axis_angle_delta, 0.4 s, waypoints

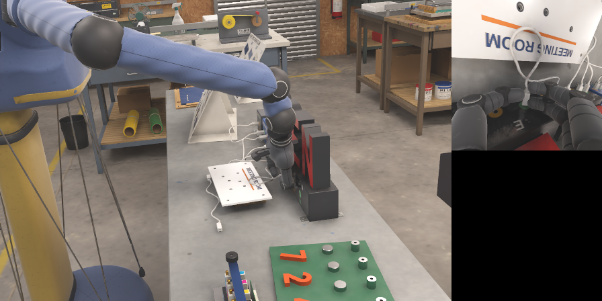R 771 -538 37, 7 50 -87, -13 87 48, 4, tips 0 -15 159, 15 11 159, -15 12 161. Base. Camera 497 -1860 673, 8 93 -37, 99 -12 -8

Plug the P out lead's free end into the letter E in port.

position: 1.0 0.1 0.0; rotation: -0.49 -0.38 0.79 0.9; gripper: 0.0; thumb: 0.0 1.6 -1.0; index: 0.0 -1.1 -0.6; middle: 0.0 -1.5 -0.8
base: 0.0 0.0 0.0
